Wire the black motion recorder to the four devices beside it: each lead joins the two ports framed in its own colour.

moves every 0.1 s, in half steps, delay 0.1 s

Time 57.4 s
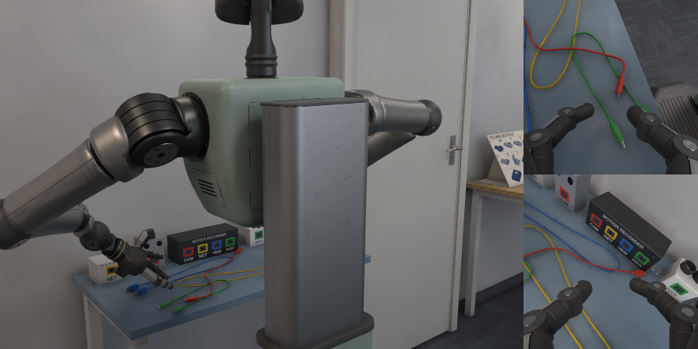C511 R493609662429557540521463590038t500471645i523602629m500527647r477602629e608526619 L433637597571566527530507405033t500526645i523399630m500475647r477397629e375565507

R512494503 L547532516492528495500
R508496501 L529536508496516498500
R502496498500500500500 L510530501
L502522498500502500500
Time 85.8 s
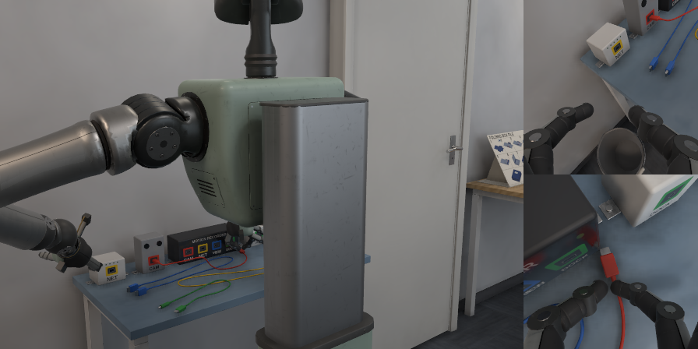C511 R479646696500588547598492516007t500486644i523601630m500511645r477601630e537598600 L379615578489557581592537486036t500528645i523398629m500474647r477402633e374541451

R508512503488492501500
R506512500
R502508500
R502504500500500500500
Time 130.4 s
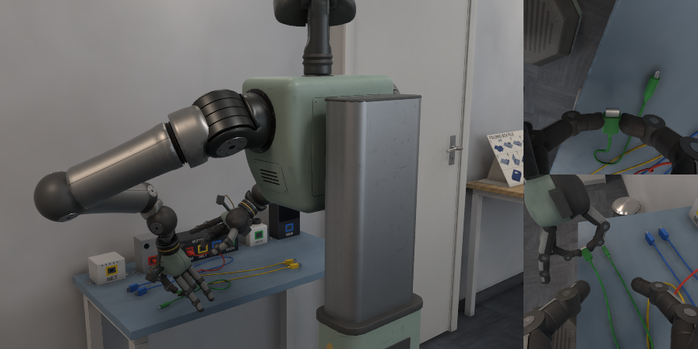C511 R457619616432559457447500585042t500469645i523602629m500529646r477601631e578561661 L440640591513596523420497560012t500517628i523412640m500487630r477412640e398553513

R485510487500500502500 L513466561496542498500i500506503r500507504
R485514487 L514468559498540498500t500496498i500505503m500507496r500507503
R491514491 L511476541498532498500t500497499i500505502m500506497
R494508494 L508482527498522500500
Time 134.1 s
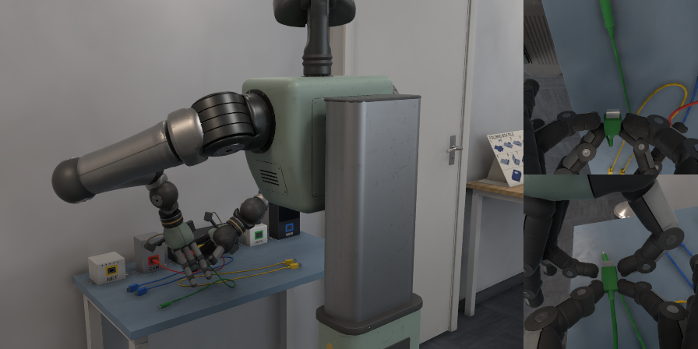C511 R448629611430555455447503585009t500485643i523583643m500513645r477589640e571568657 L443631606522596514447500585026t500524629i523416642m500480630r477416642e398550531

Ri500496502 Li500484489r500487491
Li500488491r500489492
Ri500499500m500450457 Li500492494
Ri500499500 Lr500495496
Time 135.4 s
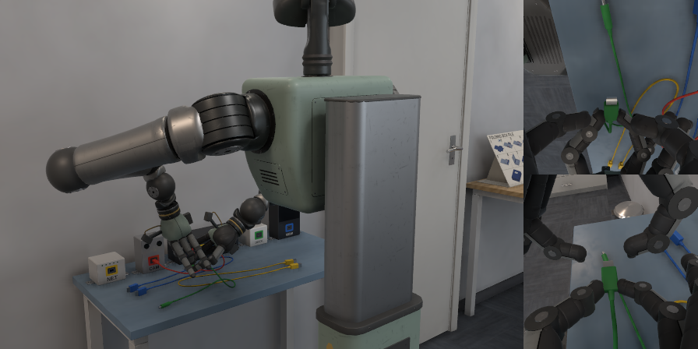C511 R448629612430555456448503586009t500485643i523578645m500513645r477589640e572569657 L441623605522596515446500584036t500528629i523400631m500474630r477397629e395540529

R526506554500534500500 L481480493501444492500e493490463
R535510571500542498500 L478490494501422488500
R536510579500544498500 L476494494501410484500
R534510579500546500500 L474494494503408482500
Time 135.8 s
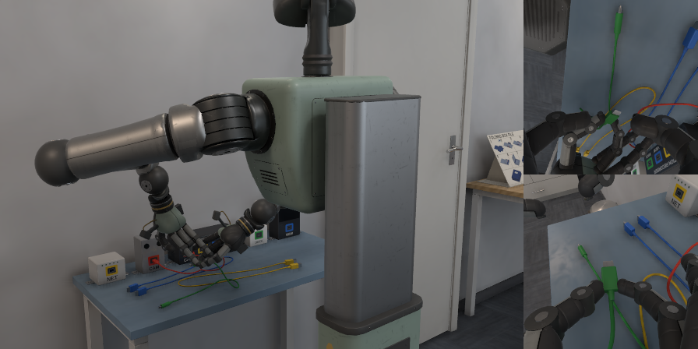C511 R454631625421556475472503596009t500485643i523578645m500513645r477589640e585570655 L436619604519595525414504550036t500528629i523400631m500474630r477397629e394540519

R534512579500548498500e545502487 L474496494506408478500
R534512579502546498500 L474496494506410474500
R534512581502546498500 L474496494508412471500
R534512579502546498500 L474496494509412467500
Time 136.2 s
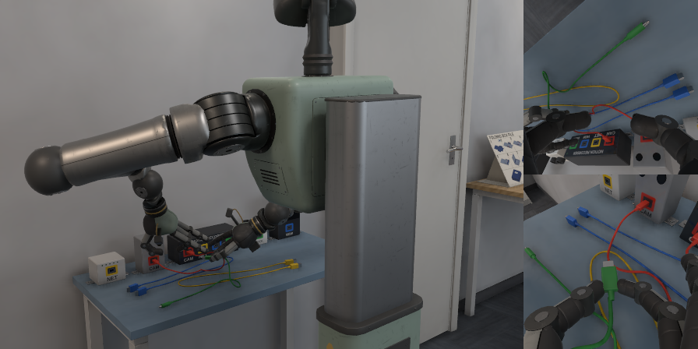C511 R461634644418557504507503600009t500485643i523578645m500513645r477589640e594571652 L430618603513591539403520485036t500528629i523400631m500474630r477397629e394541506

R532510579502548498500 L474494494511414465500
R532512579500548498500e509510489 L476494494513414461500
R532510581500546500500e501510492 L477496492513416457500
R532510581502546498500e495514492 L474496494515420455500
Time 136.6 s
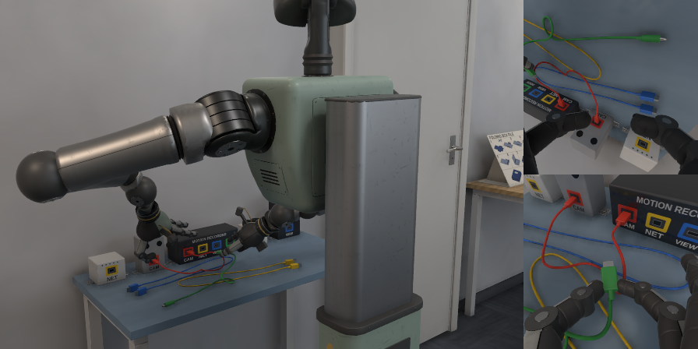C511 R468636662425558532541503591009t500485643i523578645m500513645r477589640e597573649 L425617602506585553441546434036t500528629i523400631m500474630r477397629e396541493

R530510580502548498500e487518489 L474496494518422453500
R528510578502546498500e481518491 L474496494518422451500
R528510578502544498500 L474496494520424445500
R521510572502538498500 L476496496522428444500
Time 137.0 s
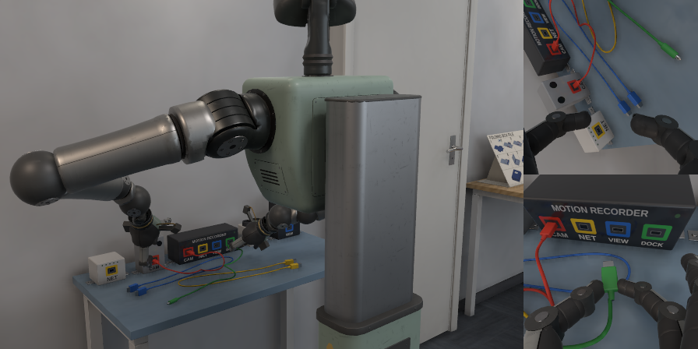C511 R475639680441559555569501572009t500485643i523578645m500513645r477589640e594576647 L418616601500576565506565424036t500528629i523400631m500474630r477397629e399539483

R506510559502526498500e471528482 L474496494522430442500
R491508543500512500500e473526484 L476496494524432442500
R490508527500504500500e479516490 L476496494525436440500
R493502516e484510493 L478496494525442440500
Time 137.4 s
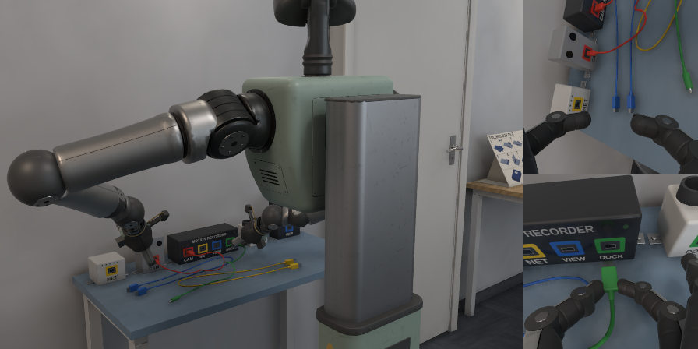C511 R476641693451559564580501560009t500485643i523578645m500513645r477589640e589581644 L413616601493565576568559456036t500528629i523400631m500474630r477397629e402538477

R498500506e492508493 L482496497522456453500
Re496504498 L490498497514472469500
L496498498507486484500
R500498498 L500498500
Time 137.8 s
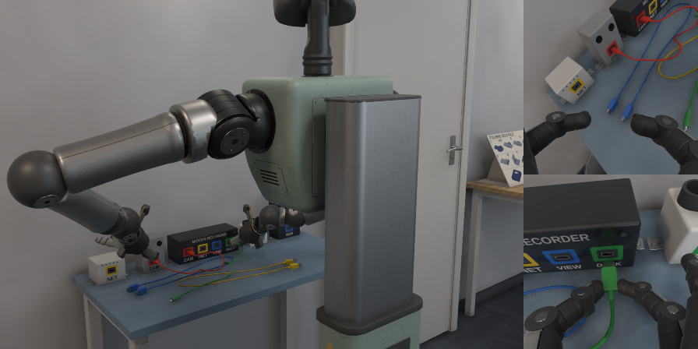C511 R475642694452559564580500560009t500485643i523578645m500513645r477589640e589582643 L409615600489557581592538486036t500528629i523400631m500474630r477397629e403538475

hold
L504498500500500500500
hold
hold
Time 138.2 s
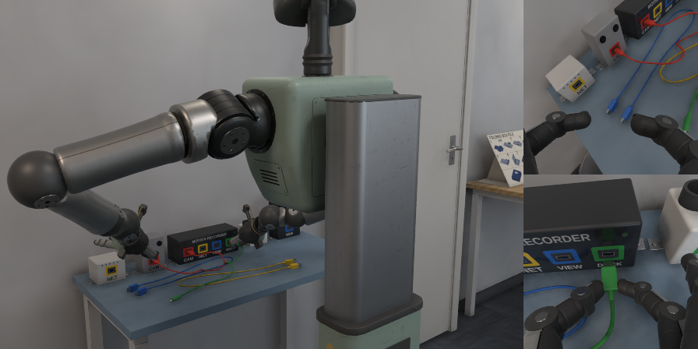C511 R475642694451559564580500560009t500485643i523578645m500513645r477589640e589582643 L409615600489557581592537487036t500528629i523400631m500474630r477397629e403538475

R498498502504506500500
R494498506510512501500
R493500508
R495500508
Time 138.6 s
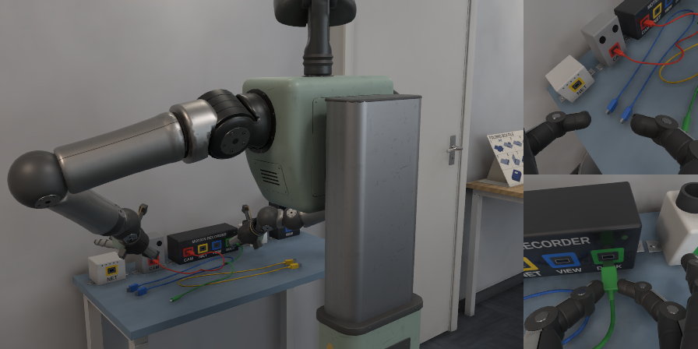C511 R474642695455556569583498556009t500485643i523578645m500513645r477589640e585583643 L409615600489557581592537486036t500528629i523400631m500474630r477397629e403538475

R497498508
R498498506
R498496506
hold
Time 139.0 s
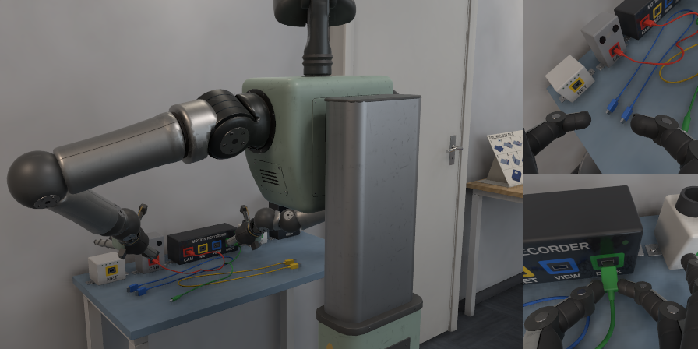C511 R473642696455556569583498556009t500486643i523578645m500513645r477589640e584583643 L409615600489557582592537486036t500528629i523400631m500474630r477397629e403538475

R500498504
hold
hold
R500496506
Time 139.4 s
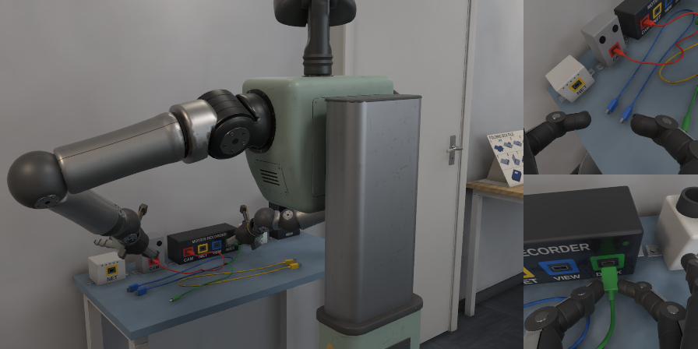C511 R473642696455556569583498556009t500486643i523578645m500513645r477589640e584583643 L409615600489557581592537486036t500528629i523400631m500474630r477397629e403538475

R497496508
R495498510
R495498512
R493496514
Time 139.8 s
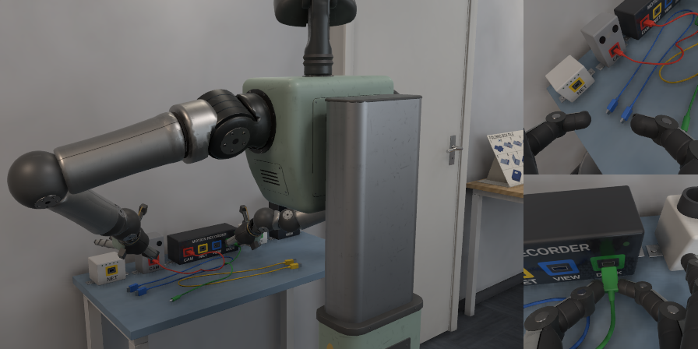C511 R472642696455556569583498556009t500486643i523578645m500513645r477589640e583583643 L409615600489557582592537486036t500528629i523400631m500474630r477397629e403538475

R493494514
R493494516
R491494517
R489494519
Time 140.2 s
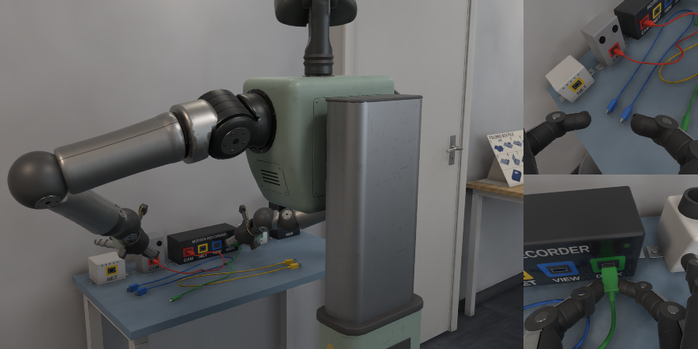C511 R472642697455557569583497556009t500486643i523578645m500513645r477589640e583584643 L409615600489557582592537486036t500528629i523400631m500474630r477397629e403538475

R488494521
hold
hold
R497498510
R502498504
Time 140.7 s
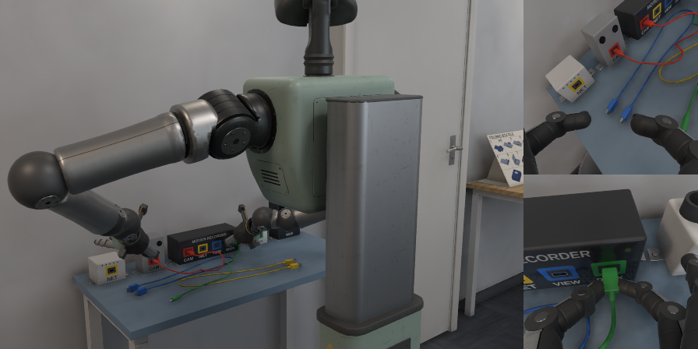C511 R471642698455557569583498556009t500486643i523578645m500513645r477589640e582584643 L409615600489557582592537486036t500528629i523400631m500474630r477397629e402538476

R504498502e502496506
R504498498
R506498496
hold
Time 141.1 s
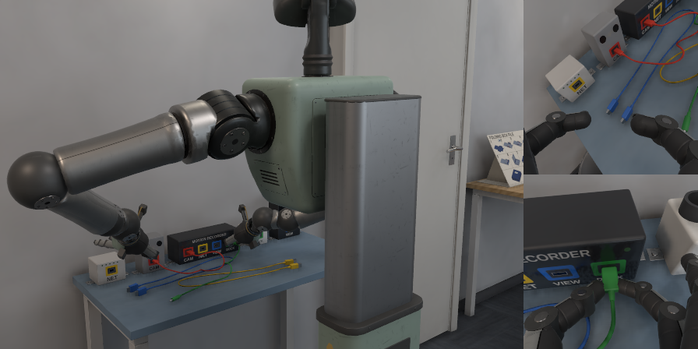C511 R471642697455556569583498556009t500486643i523578645m500513645r477589640e583583644 L408615601489557581592537486036t500528629i523400631m500474630r477397629e402538475

hold
R504498498t500519491m500470484
R502498500t500501500m500499500
Rt500499500m500500501
R502496498m500500499
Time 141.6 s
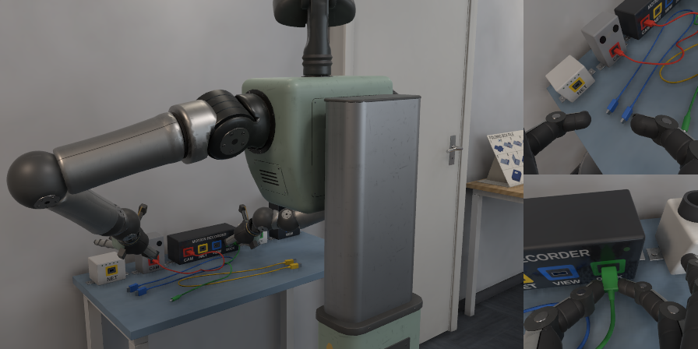C511 R472642697455556569583498556012t500484644i523578645m500514646r477589640e583583643 L409615600489557582592537486036t500528629i523400631m500474630r477397629e403538475

R506490494t500500499m500500499
R513480485t500500499
R521464467t500496499i500502499m500504499r500501499
R526450448500494500500t500490500i500513493m500510500r500507495e538484507
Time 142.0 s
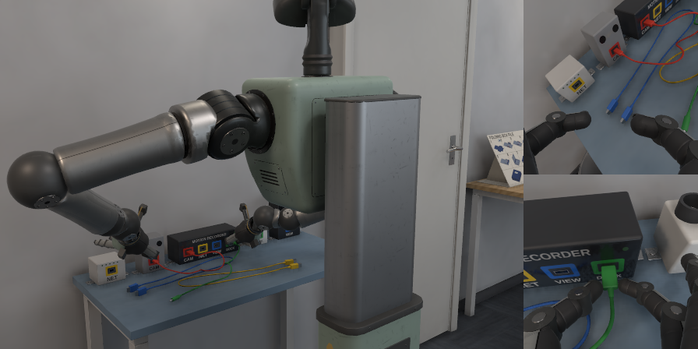C511 R473639695455556569583498556014t500483643i523578645m500515646r477589640e586582644 L409615600489557581592537486036t500528629i523400631m500474630r477397629e403538475

R519446429502482500500t500490502i500517490m500510501r500509493e547476510
R512450415502470500500i500517489r500508494e551472510
R505454408502462498500i500512492r500504497e551472510
R501458408504458498500i500509493r500504497e545472509
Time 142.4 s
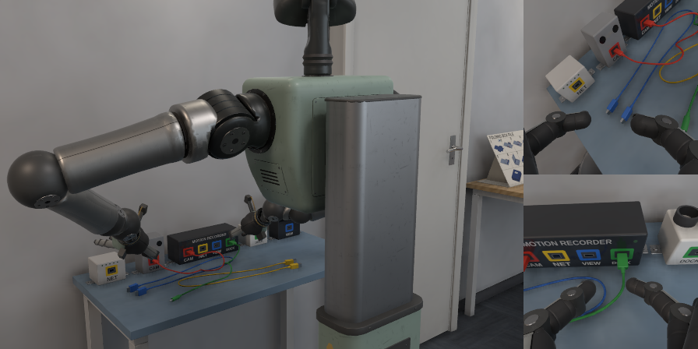C511 R476628679445556562573497568033t500474645i523595636m500525646r477594637e597576646 L409615600489557581592537486036t500528629i523400631m500474630r477397629e403538475

R499468428504466498500m500501500r500504497
R500480452502476498500t500499500i500503497r500504496
R500490476r500504496
hold
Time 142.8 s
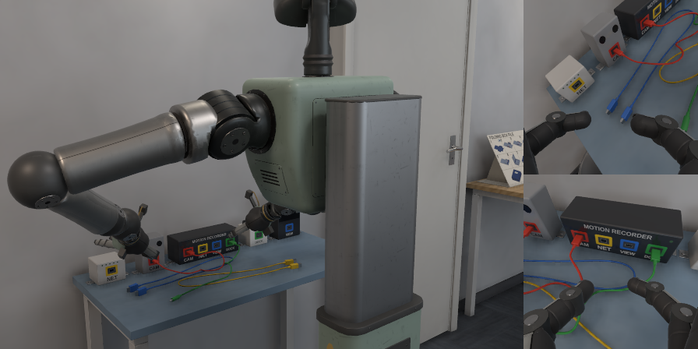C511 R476622665433555550557494582035t500473645i523601631m500526646r477597634e602573647 L409615600489557581592537486036t500528629i523400631m500474630r477397629e402538475

Ri500503497
hold
hold
Rt500493502m500507502
Rt500477505m500523504
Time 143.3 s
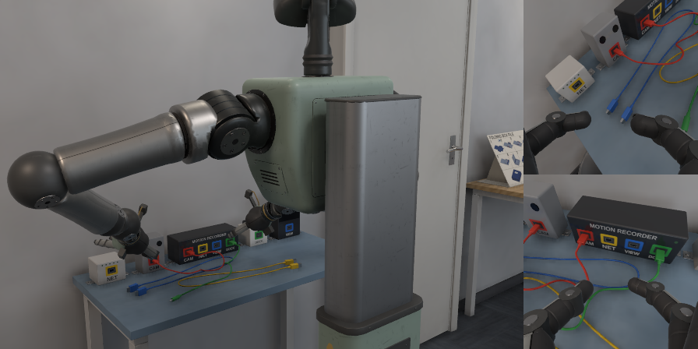C511 R476622665433555550556494582037t500472645i523600632m500527647r477596635e602573647 L409615600489557581592537486036t500528629i523400631m500474630r477397629e403538475

Rt500462502m500538502
Rt500462499m500540498
Rt500469496m500528496
Rt500482496
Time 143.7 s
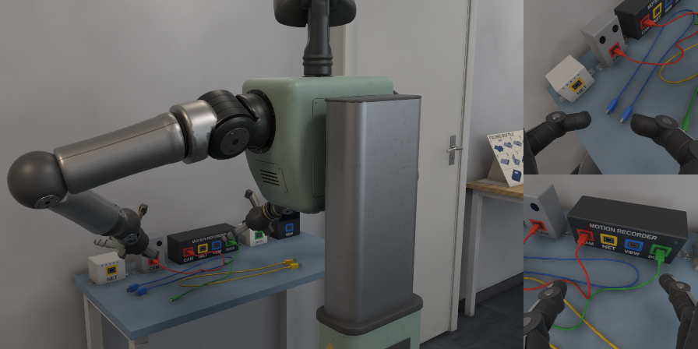C511 R476622665433555550556494582117t500434648i523600631m500569648r477596635e602573647 L409615600489557581592537486036t500528629i523400631m500474630r477397629e403538475

hold
hold
R498500494500494500500t500499499i500503498m500499500r500507494
R495502486500490500500t500504499m500495500
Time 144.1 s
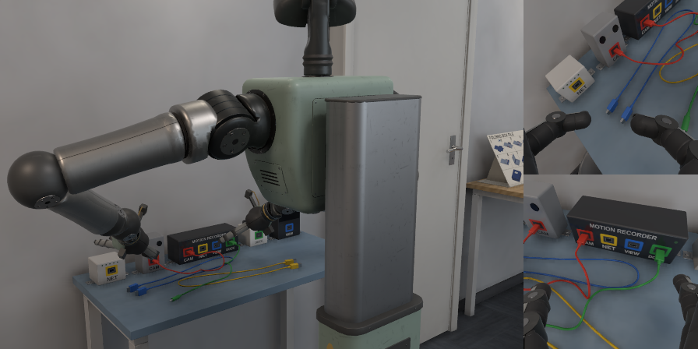C511 R475622664432555549555494583126t500426646i523601631m500573647r477597634e602573647 L409615600489557581592537486036t500528629i523400631m500474630r477397629e402538475

R490506479500484500500t500507500m500492500
R482508471502476498500t500510499m500490499
R480508468502474498500t500510499m500490499r500502498
R480510466502472498500t500509499m500490499
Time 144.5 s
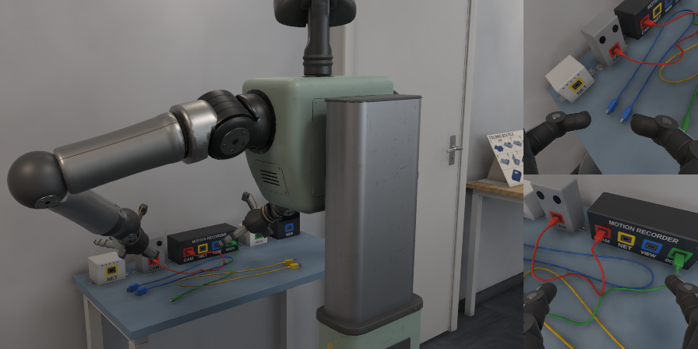C511 R471624659426556538542493591108t500436645i523602629m500562647r477601630e602572648 L409615600489557581592537486036t500528629i523400631m500474630r477397629e402538475

R480510466502472500500t500507500m500490500
R480508466502474500500t500506500m500489500e487492511
R480508468502474498500t500506500m500488500
R478508468502474498500t500507500m500488496
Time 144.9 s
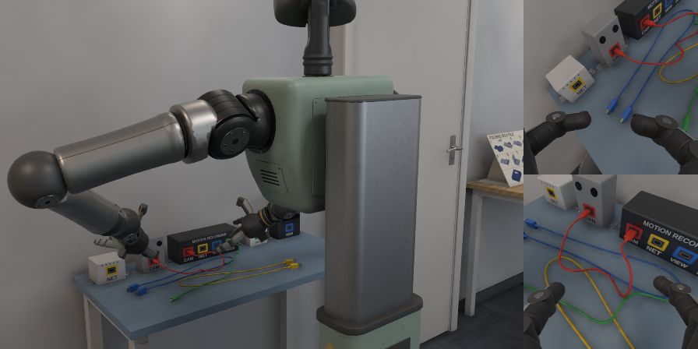C511 R466626652421556524523490597088t500443645i523603629m500549646r477600631e600571650 L409615600489557581592537486036t500528629i523400631m500474630r477397629e403538475

R478510466500472498500t500508500m500488491
R478508466502472498500t500509500m500489487
R480508468502474498500t500509498m500490488
R480510468502474498500t500509494m500490492
